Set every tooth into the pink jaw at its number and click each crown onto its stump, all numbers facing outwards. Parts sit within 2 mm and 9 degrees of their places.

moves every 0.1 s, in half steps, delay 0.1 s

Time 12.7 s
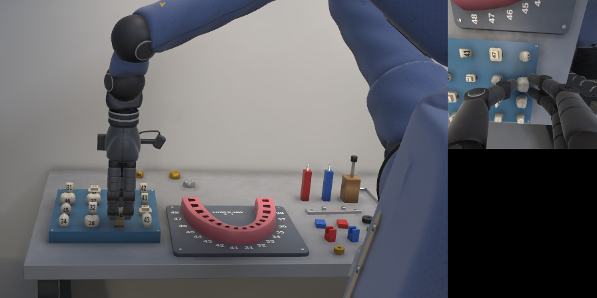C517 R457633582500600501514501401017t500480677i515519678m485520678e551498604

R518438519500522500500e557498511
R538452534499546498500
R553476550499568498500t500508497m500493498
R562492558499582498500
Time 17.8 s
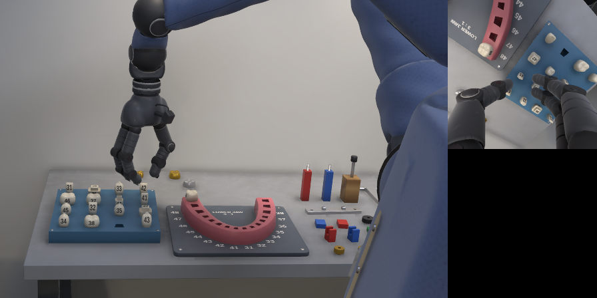C517 R461625612501600500431501428036t500470676i515528678m485529678e560494603

R371500486500420503500e400532490
R386502489500420503500e422560511
R408512491500426503500e436554510
R430524492501438502500e445530495
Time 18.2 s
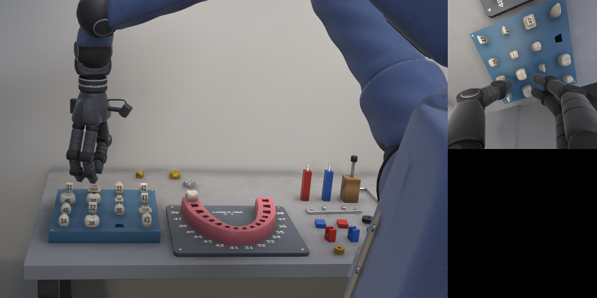C517 R432626609501600500489500401036t500470676i515528678m485529678e532499597

R455526492501460502500
R481526495501482502500
R496518501501494502500
hold
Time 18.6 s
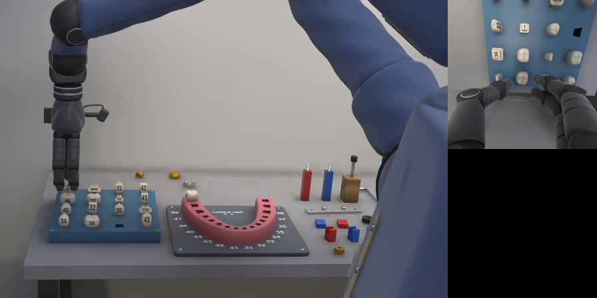C517 R424630607501600500514500401036t500470676i515528678m485529678e525500595

R499502498
hold
hold
R499502498
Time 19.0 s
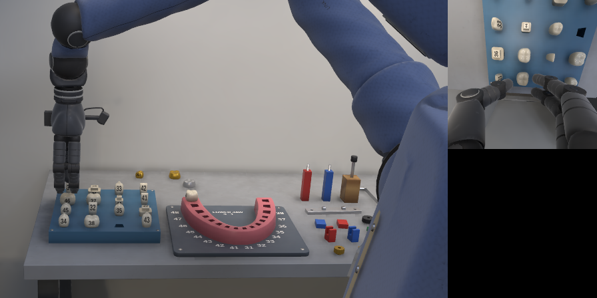C517 R424631608500600500515500401036t500470676i515528678m485529678e525501595

hold
hold
R497512500
R497526500
R498534501
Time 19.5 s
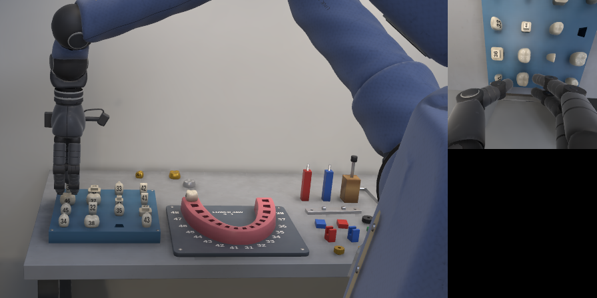C517 R424634608501600500514500401036t500470676i515528678m485529678e525502595

R498532501
R499524498
R497516497
hold
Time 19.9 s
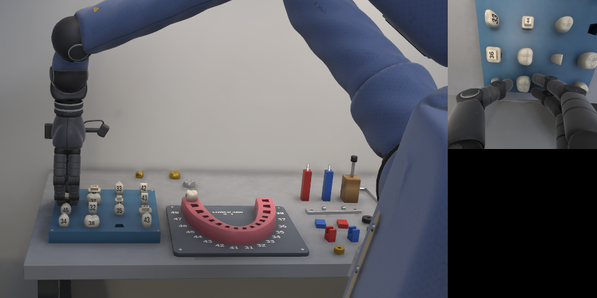C517 R425639608501600500514500401036t500470676i515528678m485529678e523505596

R499502498
Rt500504500i500497500m500496500
Ri500496500m500495500
Rt500504500i500496500m500495500
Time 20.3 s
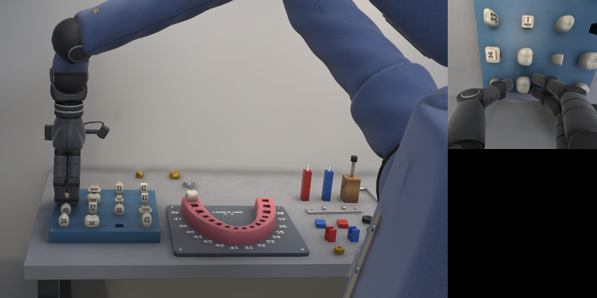C517 R425639608500600500514500401031t500473676i515527678m485526678e524505597

Rt500504500i500496500m500495500
Rt500504500i500496500m500495500
Rt500504500i500496500m500495500
Rt500504500i500496500m500499500
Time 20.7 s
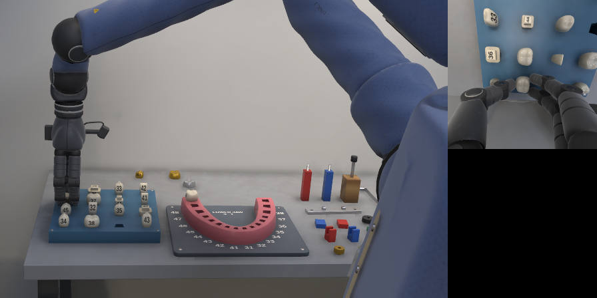C517 R425639608500600500514500401022t500477677i515522678m485522678e524505597

Rt500499500i500496500
Rt500501500i500501500m500498499
Rt500504499i500499500m500495499
Rt500507498i500497499m500494498
Rt500506498
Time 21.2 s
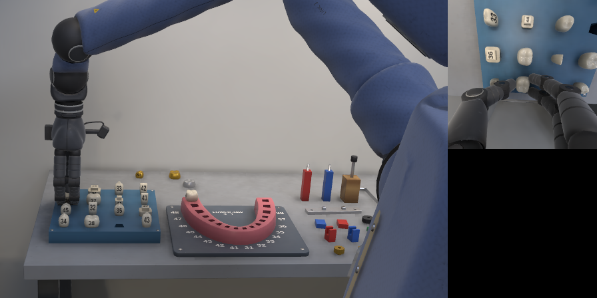C517 R425639608500600500514500401021t500477677i515521678m485521678e524505596

Ri500496498
Rm500494498
Rt500506498i500496499
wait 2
R499494498
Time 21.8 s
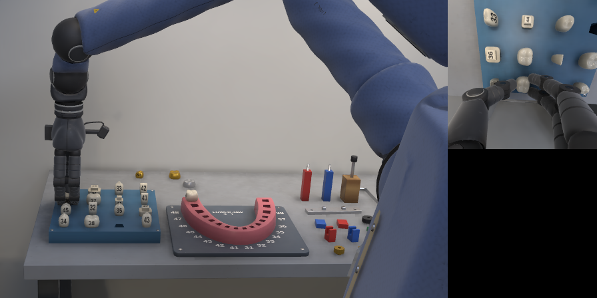C517 R425639608500600500514500401020t500478676i515520678m485521678e524505597

R499484498i500496499
R499470498t500507498
R499458498
R499442498e523492507
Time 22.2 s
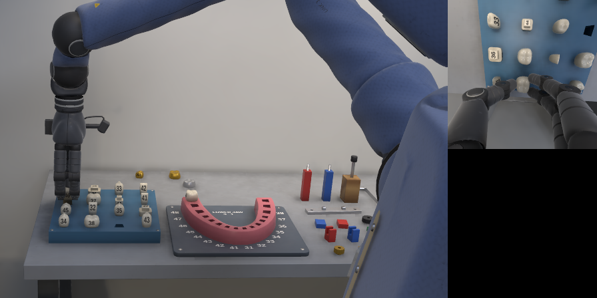C517 R425633608500600500515500401020t500478676i515520678m485521678e525502595

R503436497500504500500e533504519
R525442496500516500500t500507497i500495498m500493498e550504527
R551452493500528500500
R580470487499544498500e589496534
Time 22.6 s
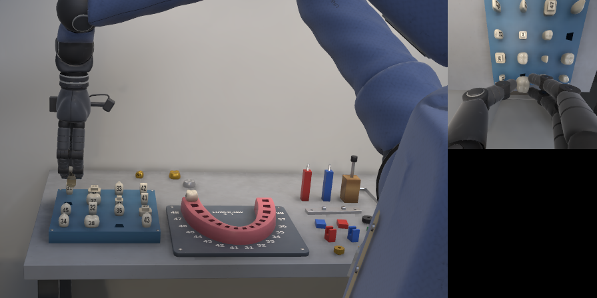C517 R430621608500600501504501400019t500478676i515520678m485521678e535500599

R603488484499558498500e607504540
R618500485499564498500
R627502483499566498500
R631502482497568500500
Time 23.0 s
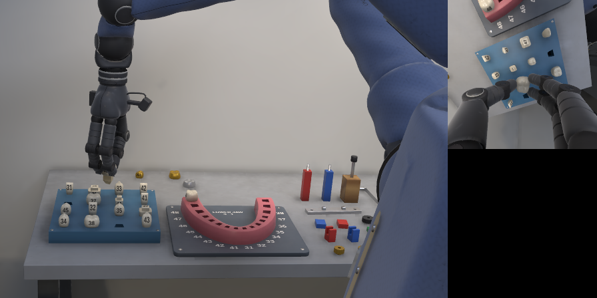C517 R454619605499600501461500408019t500478676i515520677m485521678e559502607

R631504482499568498500
R631504482497568497500
R624504482497566497500e631578539
R613506484497562497500e618588536
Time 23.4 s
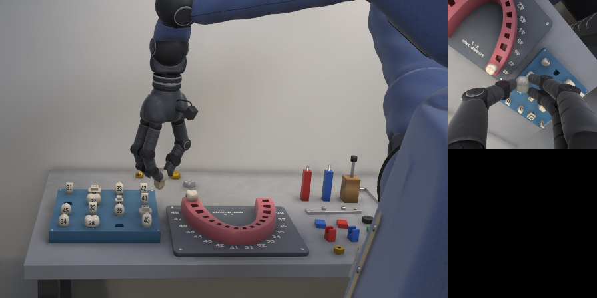C517 R478619602499600501426499433019t500478676i515520677m485521678e580509614

R594512486497556497500e598582526
R562526488499538496500e565554514
R537542491499520496500e538528506
R515540496e521510501
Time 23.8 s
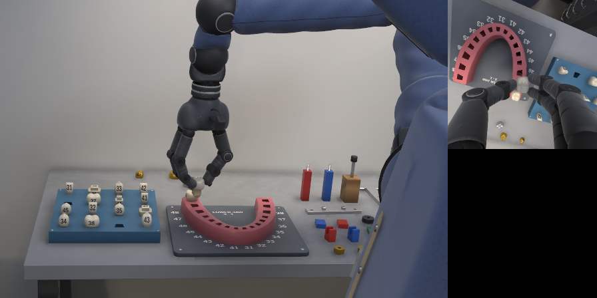C517 R496623599499600500408499461019t500478676i515520677m485521678e599523619

R504530499e513506500
R498516501e510502500
R497506500e512500498
Re513506500
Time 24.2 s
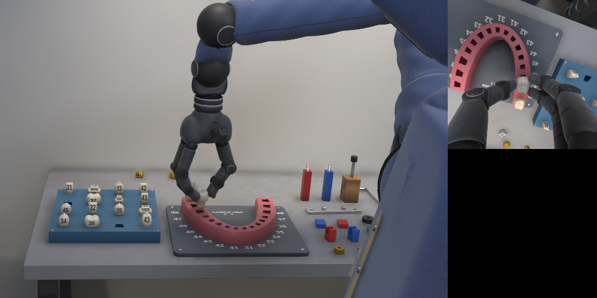C517 R498629599500600500407500463019t500478676i515520677m485521678e600520618

hold
hold
hold
R497502500
R496504498e513504500
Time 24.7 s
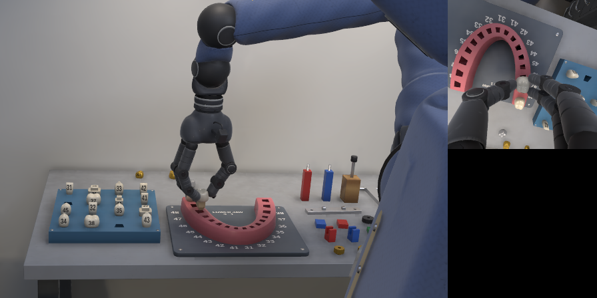C517 R498629599500600500407500462019t500478676i515520677m485521678e600518617

R496506498e509494495
R496506498e509494495
R497508500e510498497
R497510500e509498498
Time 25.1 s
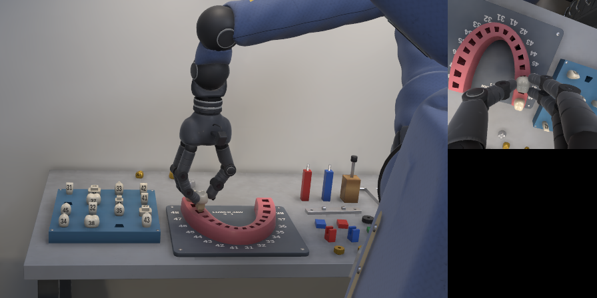C517 R498630599500600500407500462019t500478676i515520677m485521678e599514615

R499510498e507496497
R496510498e507494497
R497510500e510502500
R497510500
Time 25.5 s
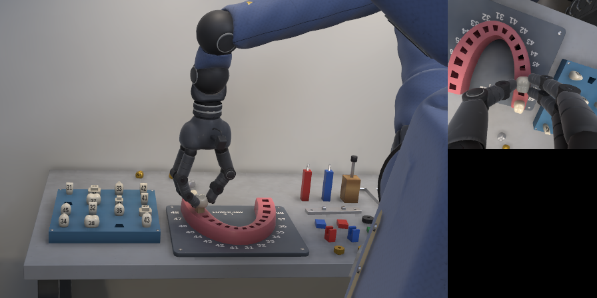C517 R498632599500600500407500462019t500478676i515520677m485521678e597509613

R499512498
R497502500
R497496500
hold
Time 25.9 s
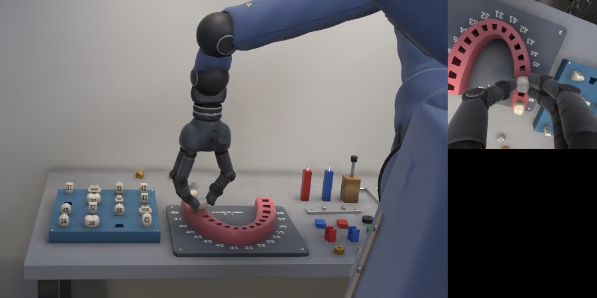C517 R498633599500600500407500462019t500478676i515520677m485521678e597510614

hold
R497498497
hold
hold
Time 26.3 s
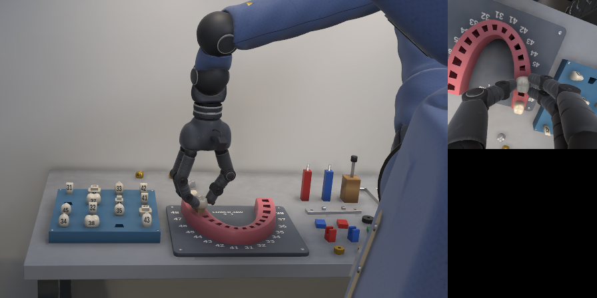C517 R498633599500600500407500462019t500478676i515520677m485521678e597510613

hold
R499504498
R499508498
R497510500
R497512500
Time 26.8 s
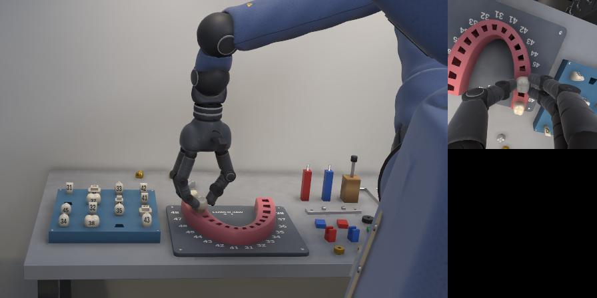C517 R498634599500600500407500462019t500478676i515520677m485521678e597510614

R497512497
R497508497
hold
hold
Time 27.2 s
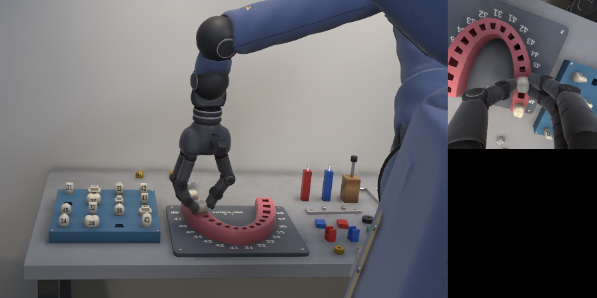C517 R498635599500600500407500462019t500478676i515520677m485521678e597511614

Rt500504499i500497500m500495499
R497500500t500501500i500499500m500499500
R497498500t500499500i500501500m500501500
R499492498
R497478497t500499500i500502500m500501500
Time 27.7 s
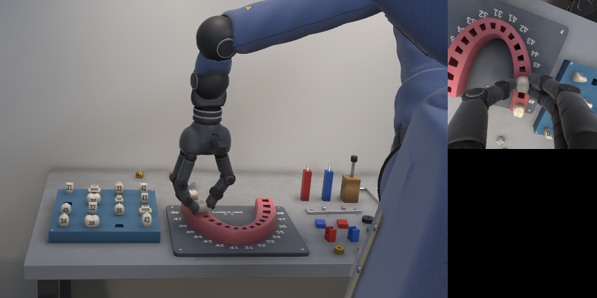C517 R498635599500600500407500462022t500477676i515521678m485522679e597510614

R492462496t500497500i500503500m500502500
R473456491502488499500t500495500i500505500m500505500
R451460483502474499500i500505500
R422476473500454500500t500497500
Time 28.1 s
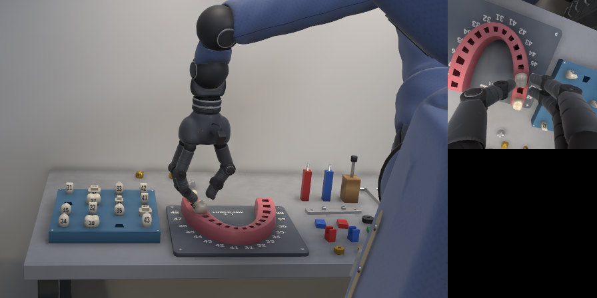C517 R496628598500600500409500460026t500474676i515523678m485524679e596506612

R403490468500440500500
R389498464500432500500i500501500
R379500461500428500500
R379500458501430502500
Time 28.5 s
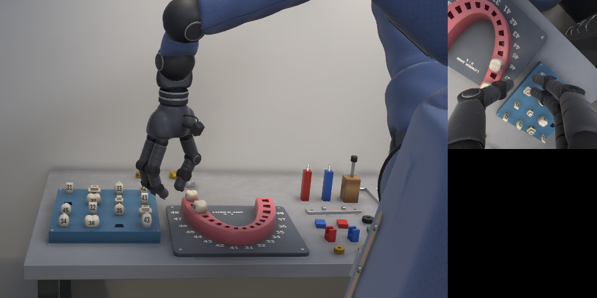C517 R477625592501600500431501427032t500472676i515527678m485527678e575495605

R381500460500430503500
R394500464500430503500e418514491
R409506470500430503500i500501500e436538510
R430518479498438501500e454546519
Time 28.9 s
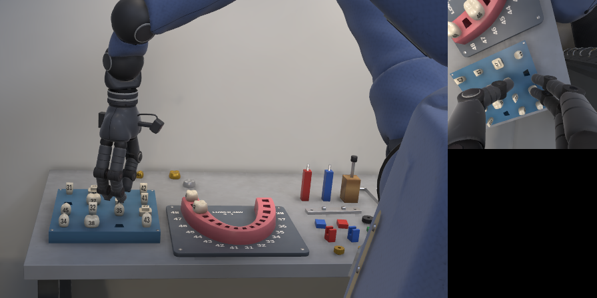C517 R452625583501600501482501402033t500472676i515527678m485527678e546491597

R449526484500450500500e463534512
R471526490501470502500e482522509
R487520493500486503500e500514510
R496514498e510514512
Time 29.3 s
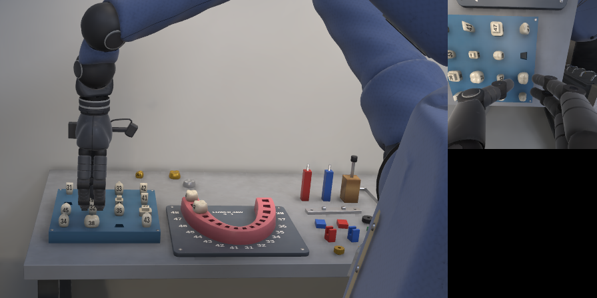C517 R443630580501600500513500401033t500472676i515528678m485527678e538495597

Re512512511
hold
hold
hold
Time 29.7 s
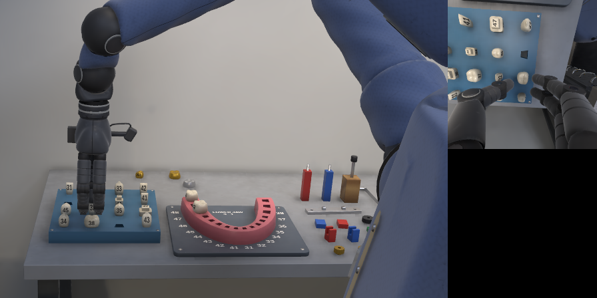C517 R442631580500600500514500401033t500472676i515528678m485527678e538496598

R499514498
R499528498502500499500
R498536501
R497534500
R497526500
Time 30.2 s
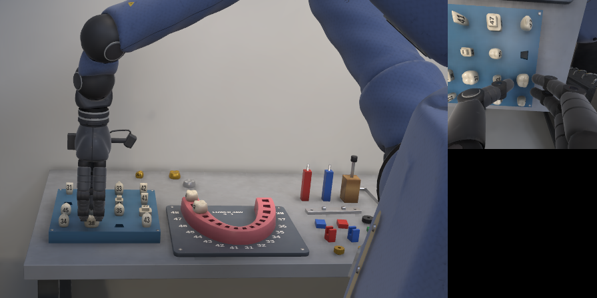C517 R443636580500600500514500401033t500472676i515528678m485527678e536498598

R499516498
R499508498
hold
R497502500
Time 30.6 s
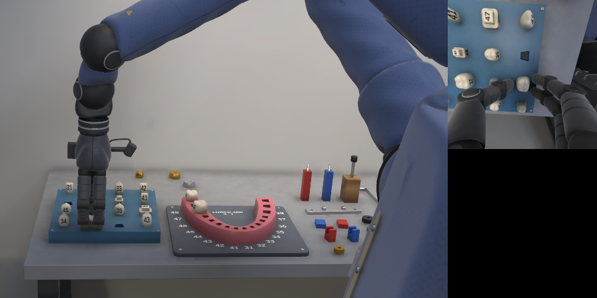C517 R443639580500600501514500401033t500472676i515528678m485527678e535499599

Rt500504500i500496500m500494499
hold
Rt500504500i500496500
Rt500504500i500496500m500495500
Rt500504500i500496500
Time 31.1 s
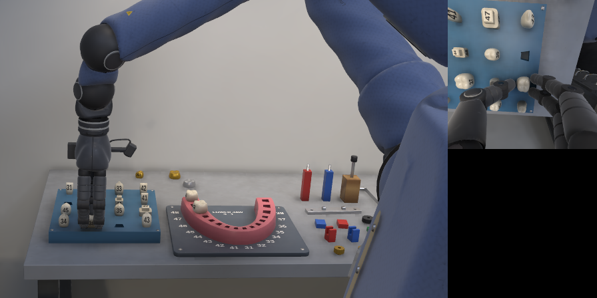C517 R443639580500600500514500401024t500476676i515524678m485522678e535499599

Rt500504500i500496500m500496500
Rt500499500i500496500m500501500
Rt500499500i500496500
Rt500503499i500499499m500497499
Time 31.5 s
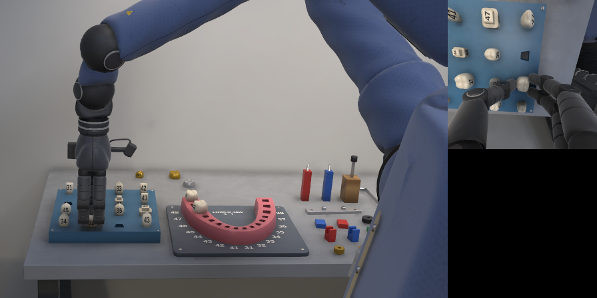C517 R443639580500600500514500401020t500477677i515520678m485521678e535499599

Rt500507499i500497499m500495499
Rt500504499i500499499m500496499
Rt500504499i500497499
Rm500496499
Rt500505499i500496499
Rt500505498m500495499
R499498498
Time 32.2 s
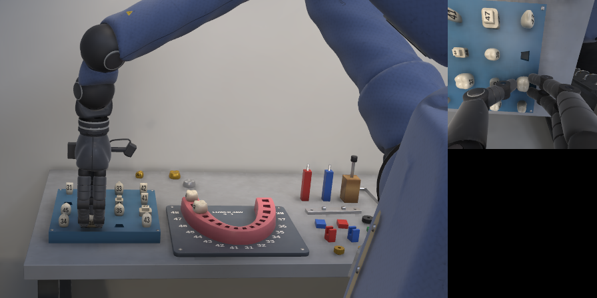C517 R443639580500600500514500401018t500479677i515520678m485520678e535499599

R499490498
R497478500
R496466498
R499450498e528490506
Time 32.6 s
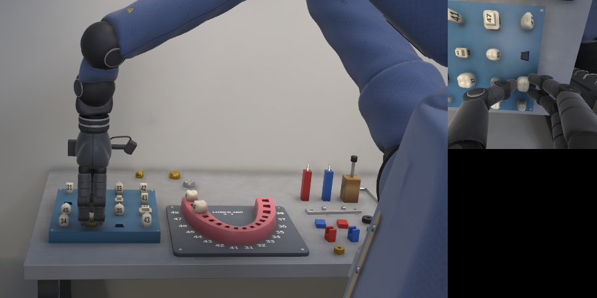C517 R443637581500600500514500401018t500479676i515520678m485520678e536498598

R499438498e537502517
R511436504500496500500e548510525
R532446515500486500500i500496499m500495498e562496517
R560462526502474499500t500506498i500495499m500494498e580482513
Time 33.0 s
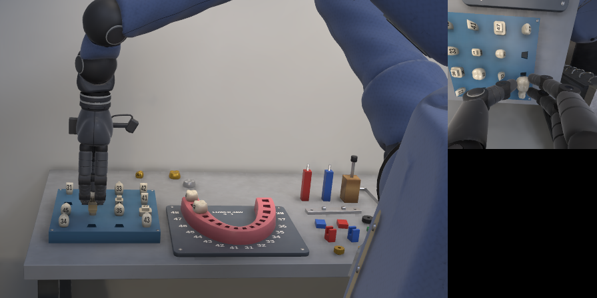C517 R444625581500600500515501401018t500479676i515520678m485520678e542496600

R586480536502460499500e599492521
R605496544500450497500t500507498m500493498
R617504553500444497500i500495498
R614502552502446499500t500508498
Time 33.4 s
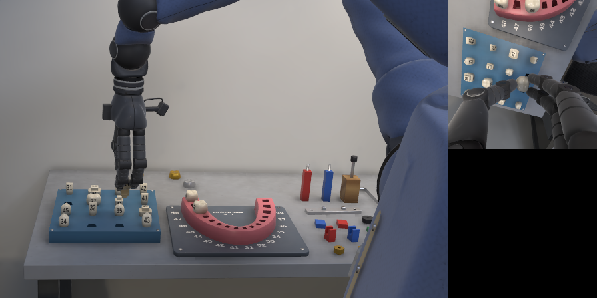C517 R464620590499600500545501411017t500479676i515520678m485519678e568494605

R610502548502448499500
R603502546500450497500
R595502542502454496500
R584500538502458496500
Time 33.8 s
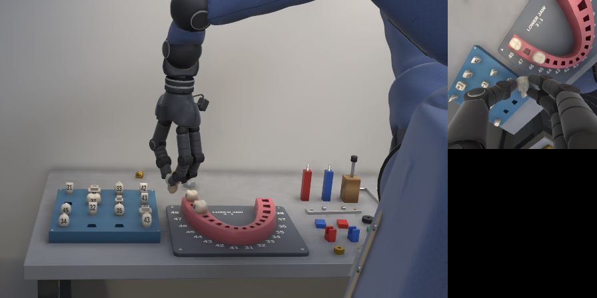C517 R484620599498600500572501431017t500479677i515519678m485519678e588499608

R579500534503462497500e595548513
R575500532503464497500e592546509
R572502532502466496500e578510489
R570500533502466496500e565462463
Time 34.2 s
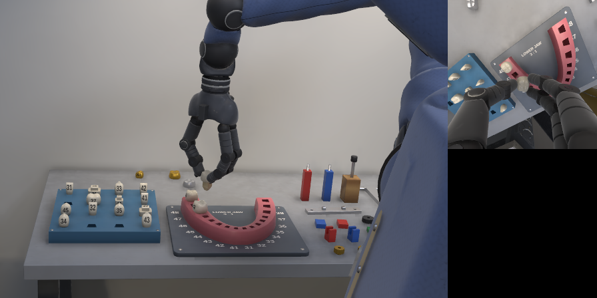C517 R504620608498600500590502457017t500479677i515519678m485519678e611506609

R581498537503460497500e566428439
R592498541502456499500e578444440
R595500542502456499500
R585508539502460499500
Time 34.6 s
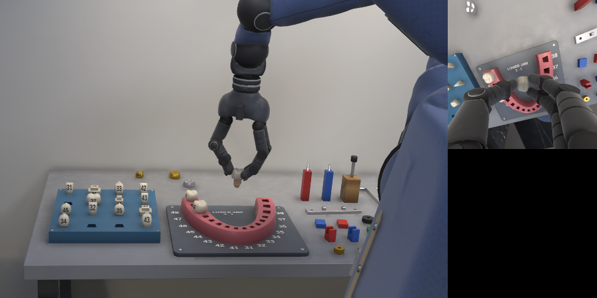C517 R522620616499600500599501486017t500479677i515519678m485519678e626495598

R562520530500472497500
R539534520500484497500
R517540509
R504532502
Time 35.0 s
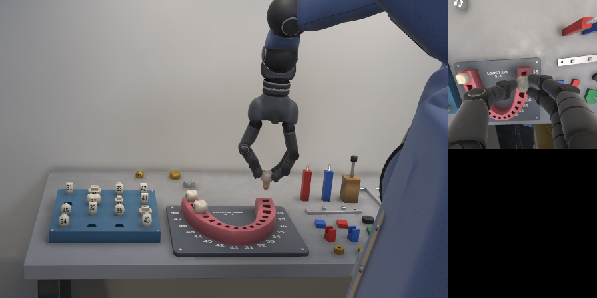C517 R534625622499600500600501504017t500479677i515519678m485519678e632496596

R497520500
hold
R497502497
R497500497
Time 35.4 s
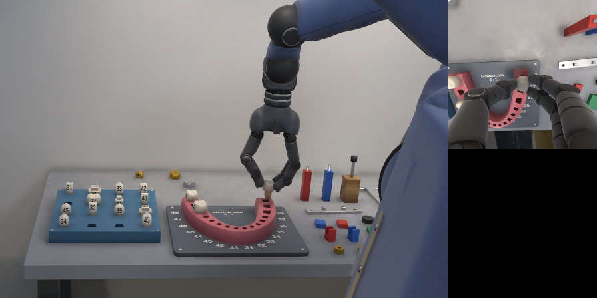C517 R535629622499600500600501504017t500479677i515519678m485519678e632497597

hold
hold
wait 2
R492500496
R488500494
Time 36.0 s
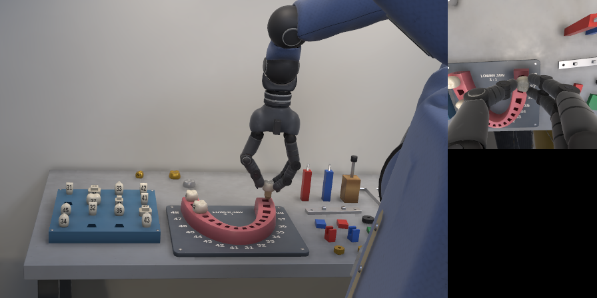C517 R535629622499600500600501504017t500479677i515519678m485519678e631497597

hold
hold
hold
hold
hold
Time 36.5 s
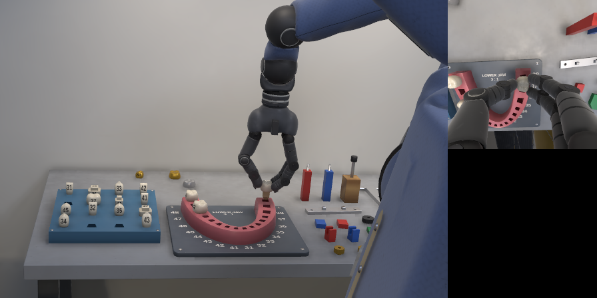C517 R534629621499600500600501504017t500479677i515519678m485519678e631498598

R496498498
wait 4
R496502498
R496506498
R497510500
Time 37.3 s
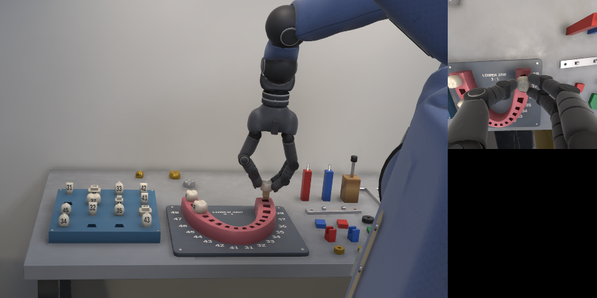C517 R534629621499600500600501504017t500479677i515519678m485519678e630498598

R497512500
R497512500
R496510498
R497510497
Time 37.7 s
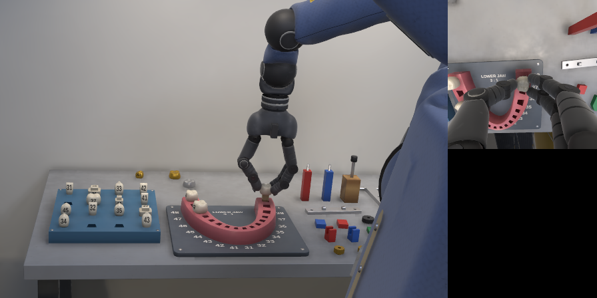C517 R533632621499600500600501504017t500479677i515519678m485519678e630499599

R497512497
R497512500
R497512500t500505498i500498500m500494498
R496512498
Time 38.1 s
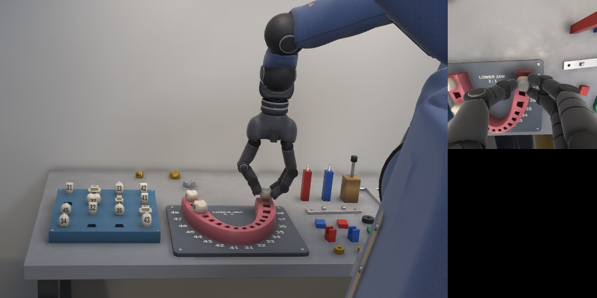C517 R534634621500600500600500504017t500480677i515519678m485519678e630501600

R496510498
Rt500506498i500497499
Ri500496499m500493498
Rt500507497m500493497
